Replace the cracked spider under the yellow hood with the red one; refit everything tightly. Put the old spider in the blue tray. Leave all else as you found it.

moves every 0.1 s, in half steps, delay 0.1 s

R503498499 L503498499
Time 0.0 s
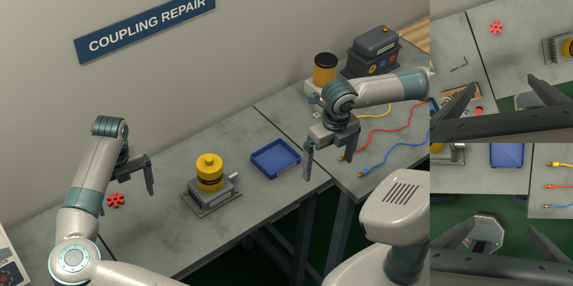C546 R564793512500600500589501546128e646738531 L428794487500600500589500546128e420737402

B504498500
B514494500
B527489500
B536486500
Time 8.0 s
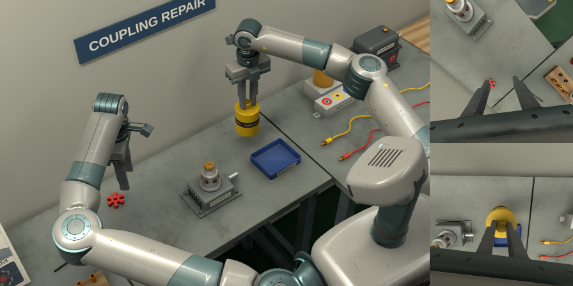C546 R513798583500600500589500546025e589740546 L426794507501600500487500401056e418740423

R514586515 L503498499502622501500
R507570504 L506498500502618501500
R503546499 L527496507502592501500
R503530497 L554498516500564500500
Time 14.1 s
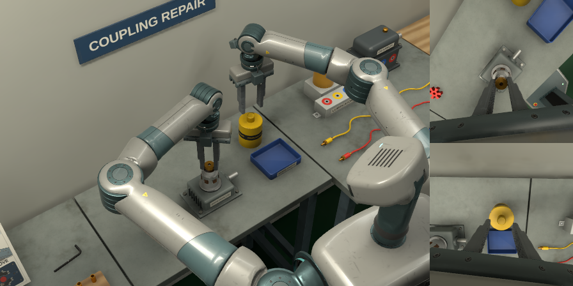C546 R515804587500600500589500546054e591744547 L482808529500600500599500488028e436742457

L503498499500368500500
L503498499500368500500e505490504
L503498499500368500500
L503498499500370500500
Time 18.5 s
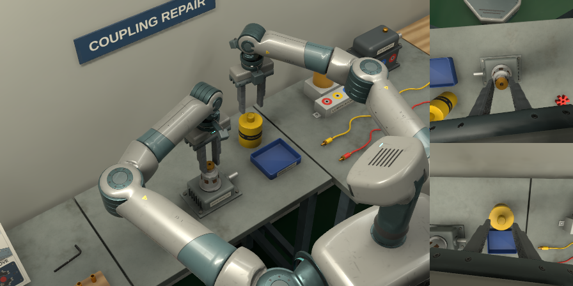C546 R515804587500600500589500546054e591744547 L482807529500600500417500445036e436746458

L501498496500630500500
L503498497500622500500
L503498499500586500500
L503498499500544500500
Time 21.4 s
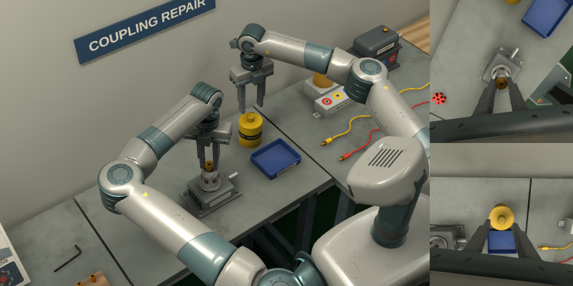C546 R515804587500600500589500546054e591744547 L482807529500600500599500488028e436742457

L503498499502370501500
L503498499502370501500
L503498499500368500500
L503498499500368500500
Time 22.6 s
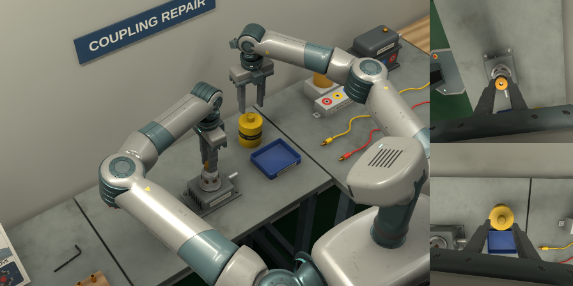C546 R515804587500600500589500546054e591744547 L482807529500600500447500585028e437736457

hold
hold
L503498499500500500510
L503498499500500500509
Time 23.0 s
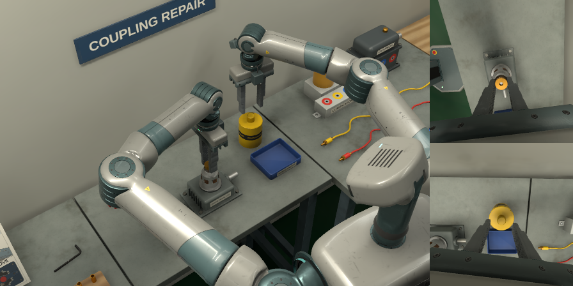C546 R515804587500600500589500546054e591744547 L482807529500600500444500583031e437736457

hold
L501498498502500501500
L501498498502508501500
L501498498500544500500
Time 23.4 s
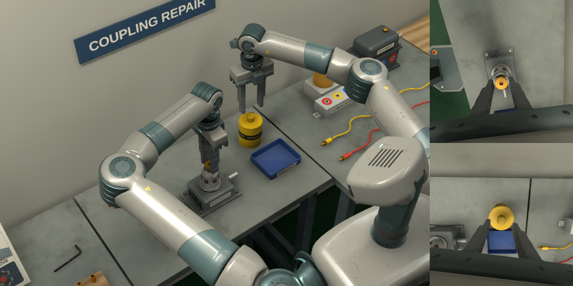C546 R515804587500600500589500546054e591744547 L483807529500600500444500583037e437736457

L501498498500586500500e501512504
L501498498500616500500
L503498499500628500500
L503498499500630500500e504512508
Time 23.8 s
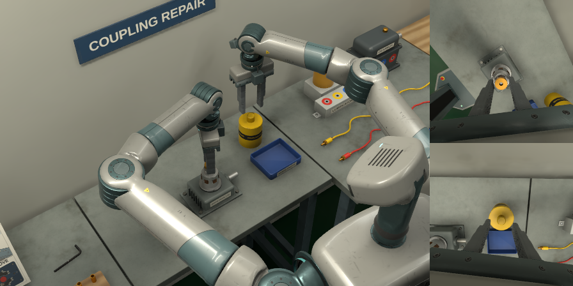C546 R515804587500600500589500546054e591744547 L482807529500600500492500600037e437737457

L503498499500632500500
L501498498500630500500
L501498496500630500500
L501498496499630502500e503510505
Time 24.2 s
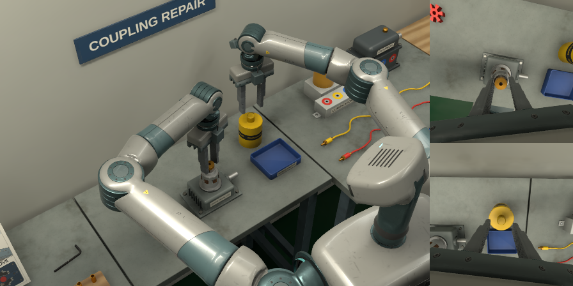C546 R515804587500600500589500546054e591744547 L482807529500600500566500575037e437739457

L503498499500632500500
L503496499500632500500
L503498499500630500500
L501498498501630503500e503510505
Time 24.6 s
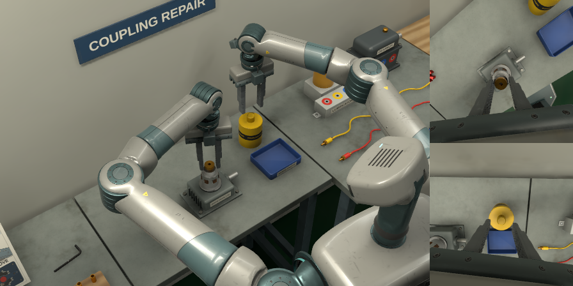C546 R515804587500600500589500546054e591744547 L483807529500600500600500504037e436741457

L501500498502630501500
L501498498500630500500
L503498499500630500500e501508503
L503498499499630502500
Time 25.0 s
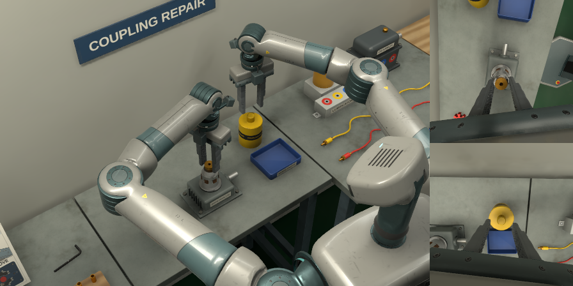C546 R515804587500600500589500546054e591744547 L482807529500600500573500432037e436743457

L503498499499632502500
L503498499500632500500
L501498498500630500500e501508503
L501498498500630500500
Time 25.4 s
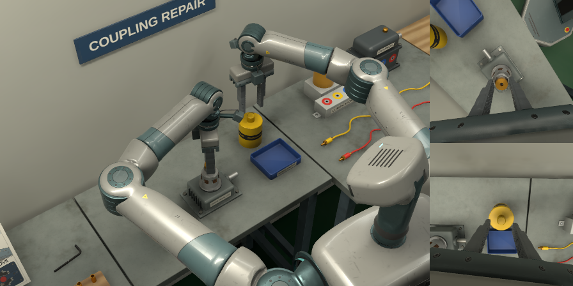C546 R515804587500600500589500546054e591744547 L483807529500600500501500400037e436744458

L501498498502630501500
L503498499500630500500
L501498498500630500500e501508503
L501498498500630500500
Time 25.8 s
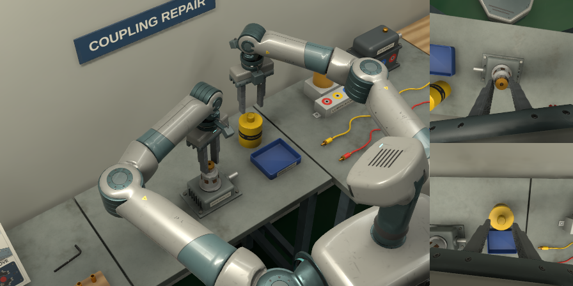C546 R515804587500600500589500546054e591744547 L482807529500600500429500429037e436746458

L501498498500632500500
L503498497500632500500e501510503
L503498499500624500500
L503498499500586500500
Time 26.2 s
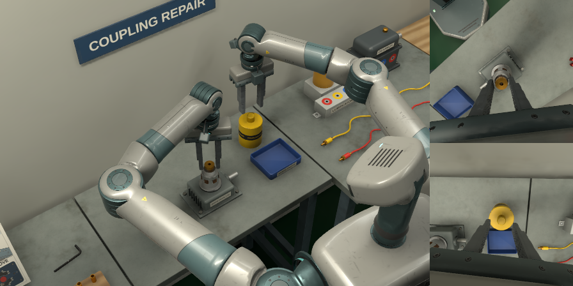C546 R515804587500600500589500546054e591744547 L482807529500600500400500502037e436747458

hold
hold
L501498498502502501463
hold
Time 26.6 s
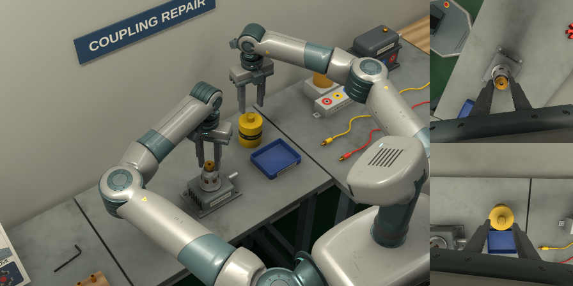C546 R515804587500600500589500546054e591744547 L482807529500600500404500529037e436747458

hold
hold
L503498497500492500500
L503498497500456500500
L503498497500412500500e503496503
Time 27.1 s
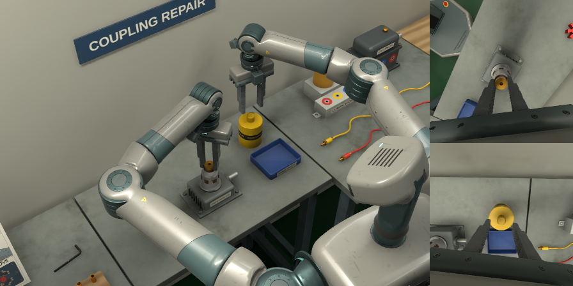C546 R515804587500600500589500546054e591744547 L482807529500600500404500529029e436747458

L503498497500382500500
L503498497500372500500
L503498497500370500500e503494503
L503498497500368500500
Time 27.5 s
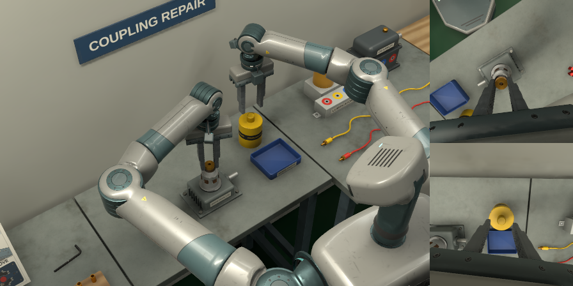C546 R515804587500600500589500546054e591744547 L482807529500600500402500478029e436747458

L503498497500368500500
L503498497500368500500e503496503
L503498497501370498500
L505498497501370498500
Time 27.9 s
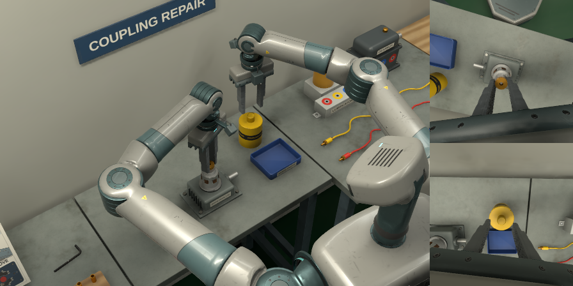C546 R515804587500600500589500546054e591744547 L482807529500600500448500415029e436745458

L505498497500368500500e502492501
L504498499500368500500
L504498499500368500500
L504498499502370501500
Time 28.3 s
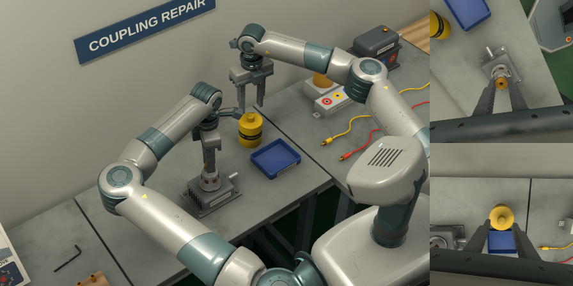C546 R515804587500600500589500546054e591744547 L482807529500600500534500406029e436743457

L504498499502368501500e502492501
L504496499502368501500
L504496499502368501500
L503496499502370501500e502492501
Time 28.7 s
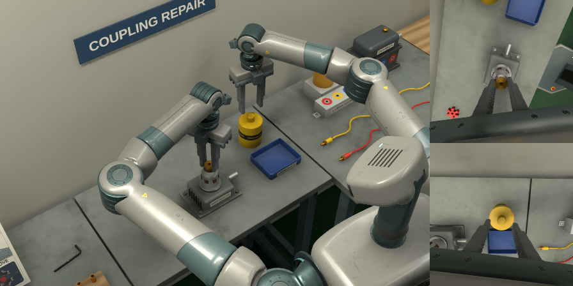C546 R515804587500600500589500546054e591744547 L482807529500600500587500450029e436742457

L503496499502370501500
L503496499502370501500
L502496501500370500500e505490504
L502496501500370500500
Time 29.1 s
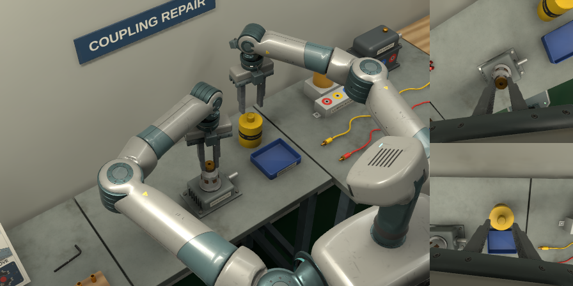C546 R515804587500600500589500546054e591744547 L482807529500600500593500537029e436741457

L502496501500368500500
L503496499500368500500e505490504
R501498498 L503496499500368500500
L503496499502370501500
